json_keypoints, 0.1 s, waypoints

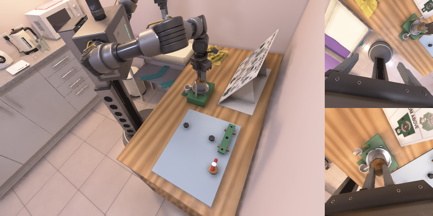R 540 -135 158, 0 0 -100, 63 -78 0, 21. L 367 122 413, 0 0 -100, 0 -100 0, 110. Camera 484 -844 766, -19 63 -76, 98 7 -19
{"right": {"points": [540.0, -134.8, 278.4, 527.0, -118.6, 158.4, 552.6, -150.5, 158.3]}, "left": {"points": [367.5, 121.4, 533.2, 367.4, 56.5, 413.1, 367.3, 186.5, 413.2]}}

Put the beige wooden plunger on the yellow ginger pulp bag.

{"right": {"points": [540.0, -134.1, 275.2, 529.2, -121.3, 155.2, 550.7, -147.5, 155.2]}, "left": {"points": [367.6, 121.1, 533.2, 367.5, 56.2, 413.2, 367.3, 186.2, 413.2]}}
